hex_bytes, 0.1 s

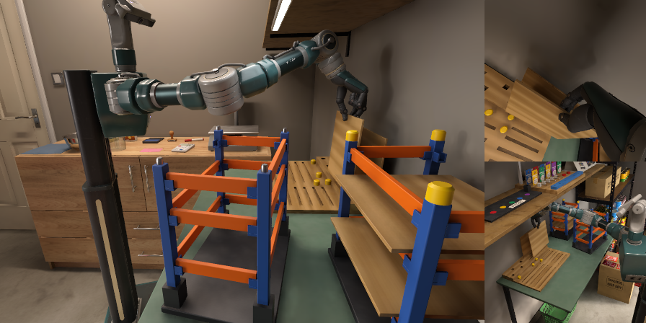R 322 129 813, -3 100 -2, 100 3 -6, 0, tips 15 40 123, 23 54 125, 6 54 124, -10 42 57, -22 42 51. Base. Camera 400, -1 31 95, 100 2 0

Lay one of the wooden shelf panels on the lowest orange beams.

7806F67F181A7DF7E4FFF800800800800800800800800800800800800800800800800800800
